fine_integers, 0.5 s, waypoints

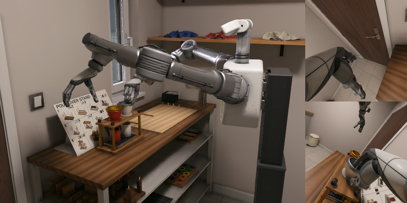R 672 -95 1094, 2 35 -94, 23 91 35, 34, tips 14 25 134, 26 76 136, 7 76 135, -11 43 71. L 676 409 1229, 0 0 -100, -71 -71 0, 104, tips 9 10 133, 25 -112 135, 7 -113 135, -11 -113 131. Base. Camera -7 1432 1564, 32 -91 -27, -94 -33 -1
67230,-9470,109414,-3595,-30514,-5613,3435,1441,2524,13406,2597,7568,13581,664,7589,13549,-1084,4333,7122,67636,40932,122892,28980,-12016,-34,10370,877,991,13309,2491,-11246,13485,651,-11256,13531,-1137,-11315,13132,0,0,0

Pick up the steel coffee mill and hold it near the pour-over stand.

67294,-9351,113069,-3588,-30511,-5599,3429,1446,2456,13404,2594,7593,13579,645,7590,13545,-1084,4326,7114,67637,40919,122905,28989,-12019,-37,10370,877,991,13309,2492,-11246,13485,651,-11256,13531,-1137,-11315,13132,3,-9,1
